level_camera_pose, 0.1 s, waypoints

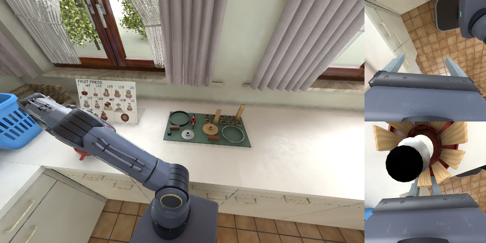R -562 515 373, 0 100 0, 92 0 -40, 27. L -503 279 -105, 1 100 0, 86 -1 -51, 110. Base. Head -74 46. Camera 663, 0 72 69, 100 0 0
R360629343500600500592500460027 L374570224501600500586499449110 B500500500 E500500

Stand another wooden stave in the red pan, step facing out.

R359629343500600500591500459033 B501500500 E505500
